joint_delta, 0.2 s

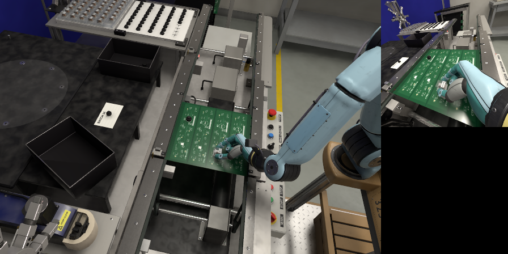R joints -21 19 14 136 94 -60 30, 715 40 106, 73 2 -68, 3 -100 0, 9, tips 15 28 124, 16 59 125, 6 44 71, -10 40 63, -21 39 57. Torso joints 521. Camera 765 599 867, 6 -64 -77, -98 -19 8

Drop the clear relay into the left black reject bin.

R503479502494518501469491t501516496i502486495m500500498r500500498l501500497
